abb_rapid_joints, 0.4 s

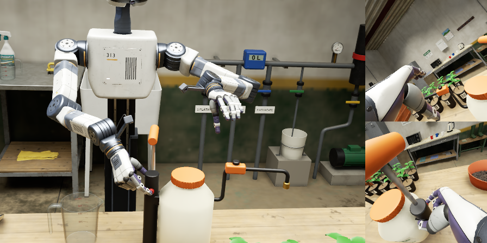R joints 62 0 -42 47 -131 47 -124, 770 80 230, 2 77 -63, 97 -16 -16, 30, tips 15 17 124, 15 80 125, 6 45 63, -10 43 56, -22 42 51. L joints 58 58 -50 111 12 -60 63, 676 314 395, 67 10 -74, -73 -10 -68, 96, tips 15 12 123, 21 -106 124, 4 -106 126, -12 -107 122, -28 -104 102. Torso joints 848. Camera 1974 -15 904, -92 14 -36, 13 99 6
T_ROB_R: MoveAbsJ [62.5,-0.1,-42.5,46.6,-130.7,47.2,-123.6], vmax, fine, tool0;
T_ROB_R: g_MoveTo 30.2;
T_ROB_R: Set_thumb [14.6,17.2,124.4];
T_ROB_R: Set_index [15.1,80.0,125.5];
T_ROB_R: Set_middle [6.2,44.8,63.0];
T_ROB_R: Set_ring [-10.4,42.8,55.8];
T_ROB_R: Set_little [-21.9,41.7,51.1];
T_ROB_L: MoveAbsJ [58.3,58.4,-50.1,111.5,12.3,-59.7,63.1], vmax, fine, tool0;
T_ROB_L: g_MoveTo 96.0;
T_ROB_L: Set_thumb [15.4,12.1,123.0];
T_ROB_L: Set_index [21.2,-105.9,124.1];
T_ROB_L: Set_middle [3.6,-105.9,125.6];
T_ROB_L: Set_ring [-12.3,-107.0,121.8];
T_ROB_L: Set_little [-28.0,-104.3,102.3];
Set_torso [848.2];

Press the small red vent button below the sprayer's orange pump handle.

T_ROB_R: g_MoveTo 52.4;
T_ROB_R: Set_thumb [14.8,-4.9,123.9];
T_ROB_R: Set_index [15.6,97.9,124.9];
T_ROB_R: Set_middle [6.2,43.8,68.0];
T_ROB_R: Set_ring [-9.7,40.8,60.1];
T_ROB_R: Set_little [-21.4,39.7,53.6];
T_ROB_L: Set_thumb [15.3,12.2,122.9];
T_ROB_L: Set_index [21.4,-106.1,124.3];
T_ROB_L: Set_middle [3.5,-106.2,125.6];
T_ROB_L: Set_little [-27.9,-104.3,102.4];
